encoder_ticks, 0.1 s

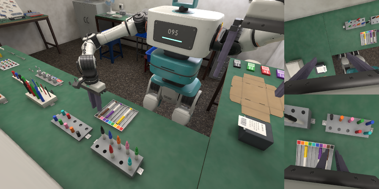R joints 62 45 -67 101 69 -94 -133, 473 -228 67, 5 0 -100, 6 -100 0, 29. L joints 151 54 -119 98 -54 108 -139, 379 311 413, 0 0 -100, 0 -100 0, 128. Torso joints 341. Base. Camera 769 253 604, -64 -42 -65, -57 82 3
2750,2562,1286,3197,2836,979,539,29,3761,2667,693,3166,1431,3272,463,128,341,0,0,2048

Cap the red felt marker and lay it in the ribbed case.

2716,2631,1294,3281,2758,1065,557,29,3761,2666,693,3166,1431,3272,463,128,341,0,0,2048
